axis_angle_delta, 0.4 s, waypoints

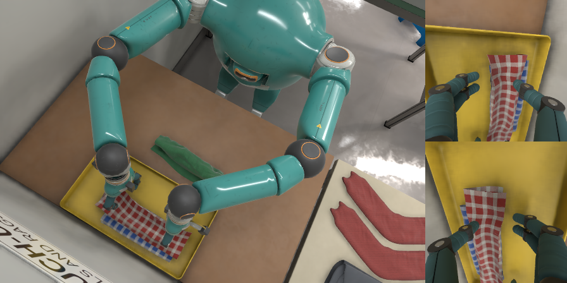R 703 -121 851, 24 0 -97, -97 2 -24, 58, tips 0 -39 146, 12 37 147, -12 37 147. L 707 64 854, 26 0 -97, 97 -2 26, 58, tips 0 39 145, 12 -37 147, -12 -37 147. Base. Camera 690 113 1669, -31 -10 -95, -49 87 7

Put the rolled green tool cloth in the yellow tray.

right position: -9.8 0.6 6.5; rotation: -0.01 1.00 -0.01 6.2; gripper: 7.0; thumb: 0.0 -0.6 0.0; index: 0.0 0.7 0.0; middle: 0.0 0.6 0.0
left position: -9.8 2.6 6.4; rotation: -0.03 1.00 0.00 6.6; gripper: 7.0; thumb: 0.0 0.6 0.0; index: 0.0 -0.6 0.0; middle: 0.0 -0.6 0.0
